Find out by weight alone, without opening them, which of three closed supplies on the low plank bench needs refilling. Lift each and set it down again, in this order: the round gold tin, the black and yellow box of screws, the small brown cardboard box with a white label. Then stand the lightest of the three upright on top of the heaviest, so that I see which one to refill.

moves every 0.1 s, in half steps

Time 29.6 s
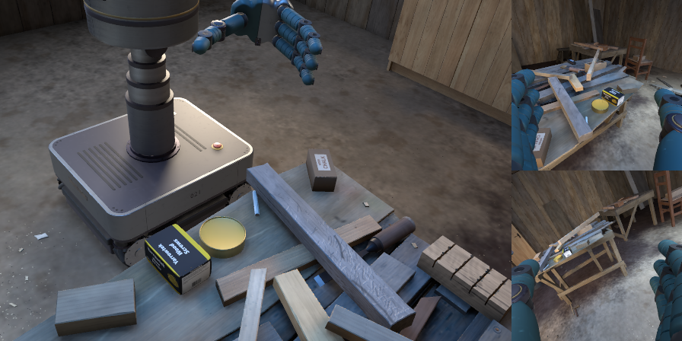C538 R306615522546508411418541461202t500381732i537616735m500616735r463616735e263519666 L509605484494506400400495505202t500620732i537383734m500383734r463383734e559504536

R501496503 L501498503t500499500i500501500m500501500r500501500
L498500492503502499500t500494500i500506500m500506500r500506500
L496504475506502497500t500488500i500512500m500512500r500512500
L493506452510506494500t500488500i500512500m500512500r500512500
R500498500 L491510437517508491500t500490500i500511500m500511500r500511500
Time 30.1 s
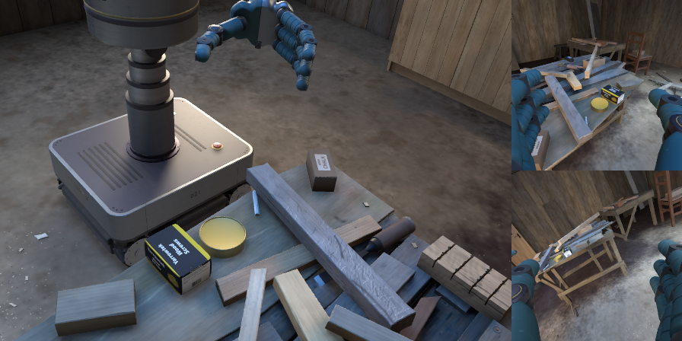C538 R306615522546508411418541461202t500381732i537616735m500616735r463616735e263519666 L508607477492511401400497508183t500608732i537396735m500396735r463396735e557501532

L488514426522510490500t500493500i500511500m500511500r500511500
L486516420525510489500t500494500i500511500m500511500r500511500
L488518421529510487500t500494500i500511500m500511500r500511500
L489518424529510487500t500493500i500511500m500511500r500511500
L489518427530510485500t500492500i500511500m500511500r500511500
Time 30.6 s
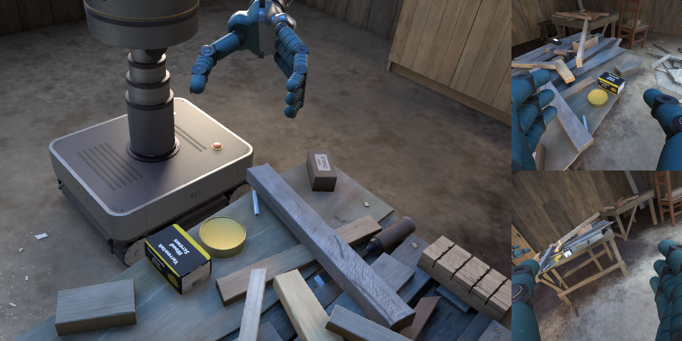C538 R306615522546508411418541461202t500381732i537616735m500616735r463616735e263519666 L504613456485532407402504517158t500598733i537412735m500412735r463412735e545482516

L488518428528512484500t500492499i500511500m500511500r500511500
L488518428528512484500t500491499i500512500m500512500r500512500
L489522431528510484500t500491499i500512500m500512500r500512500
L489524431528510484500t500490500i500512500m500512500r500512500
L488526433528510484500t500490500i500512500m500512500r500512500
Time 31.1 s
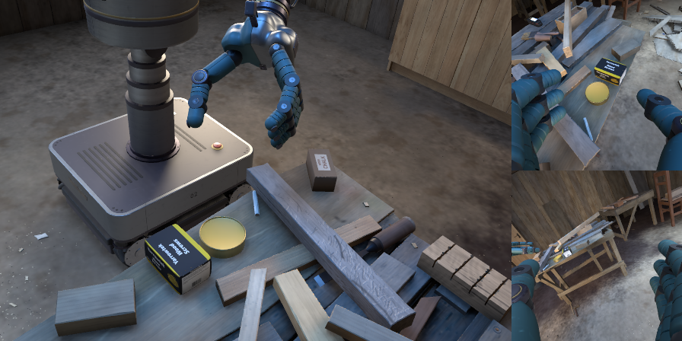C538 R306615522546508411418541461202t500381732i537616735m500616735r463616735e263519666 L501621438481554418405511530128t500586732i537430735m500430735r463430735e529465504

L489528431526510483500t500489500i500510500m500510500r500510500
L487530430527510481500t500489500i500505500m500505500r500505500
L487536430527510481500t500488500i500504500m500504500r500504500
L487542430526510483500t500489500i500502500m500502500r500502500
L490544438523510484500t500489500
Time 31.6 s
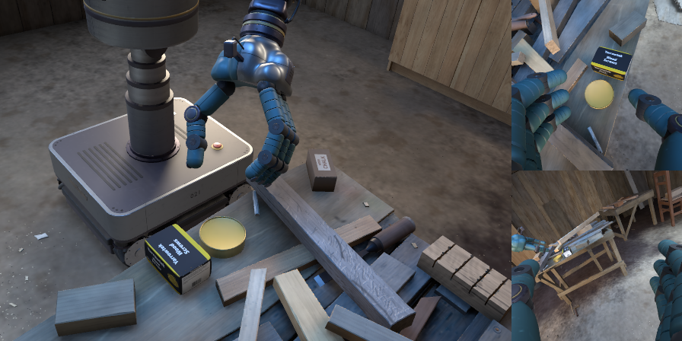C538 R306615522546508411418541461202t500381732i537616735m500616735r463616735e263519666 L498632420482573434411515542104t500570732i537438735m500438735r463438735e515459495

L491542448518508485500t500496500i500504500m500504500r500504500
L493534464513506489500i500501500m500501500r500501500
L495528476510502492500t500498500i500501500m500501500r500501500
L499516490504500493500i500499500m500499500r500499500
hold
